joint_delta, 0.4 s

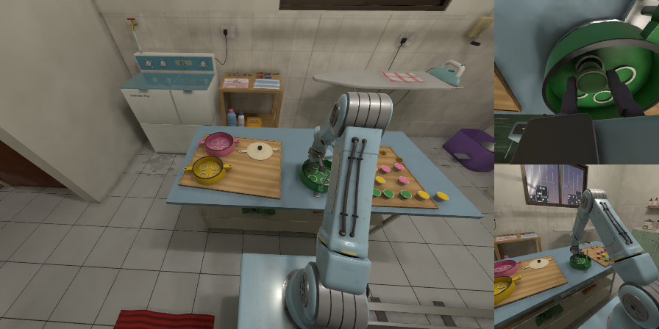R joints 8 43 -5 98 -6 46 -43, 586 -112 54, 0 0 -100, 25 -97 0, 40. Torso joints 468. Base. Camera 19 188 675, 67 3 -74, 4 -100 0

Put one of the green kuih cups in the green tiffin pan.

R501513501494499497497515 B500500500
